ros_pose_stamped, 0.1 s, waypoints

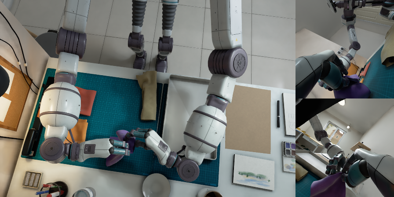R 823 -19 154, -7 66 -75, -9 74 67, 0, tips 23 52 150, 30 71 153, 6 70 152. L 776 6 119, -2 -87 -50, 57 40 -72, 10, tips 21 -42 153, 29 -72 155, 6 -73 154. Base. Camera 871 78 1038, -29 -3 -96, -14 99 1
right_pose: {position: {x: 0.8229, y: -0.0193, z: 0.1537}, orientation: {x: 0.052, y: -0.933, z: -0.356, w: 0.016}}
right_gripper: {position: 0.0000}
right_thumb: {thumb_x: 0.0225, thumb_y: 0.0520, thumb_z: 0.1504}
right_index: {index_x: 0.0297, index_y: 0.0707, index_z: 0.1531}
right_middle: {middle_x: 0.0057, middle_y: 0.0696, middle_z: 0.1520}
left_pose: {position: {x: 0.7760, y: 0.0061, z: 0.1185}, orientation: {x: 0.262, y: 0.825, z: -0.480, w: 0.142}}
left_gripper: {position: 0.0103}
left_thumb: {thumb_x: 0.0215, thumb_y: -0.0421, thumb_z: 0.1532}
left_index: {index_x: 0.0293, index_y: -0.0724, index_z: 0.1547}
left_middle: {middle_x: 0.0061, middle_y: -0.0731, middle_z: 0.1544}
base: {forward: 0.0000, left: 0.0000, turn_left: 0.000}

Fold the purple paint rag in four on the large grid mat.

right_pose: {position: {x: 0.8227, y: -0.0191, z: 0.1535}, orientation: {x: 0.052, y: -0.931, z: -0.360, w: 0.017}}
right_gripper: {position: 0.0007}
right_thumb: {thumb_x: 0.0234, thumb_y: 0.0605, thumb_z: 0.1474}
right_index: {index_x: 0.0294, index_y: 0.0629, index_z: 0.1502}
right_middle: {middle_x: 0.0058, middle_y: 0.0699, middle_z: 0.1525}
left_pose: {position: {x: 0.7780, y: 0.0064, z: 0.1165}, orientation: {x: 0.263, y: 0.825, z: -0.480, w: 0.142}}
left_gripper: {position: 0.0000}
left_thumb: {thumb_x: 0.0215, thumb_y: -0.0474, thumb_z: 0.1531}
left_index: {index_x: 0.0299, index_y: -0.0661, index_z: 0.1547}
left_middle: {middle_x: 0.0061, middle_y: -0.0667, middle_z: 0.1544}
base: {forward: -0.0002, left: 0.0000, turn_left: 0.000}
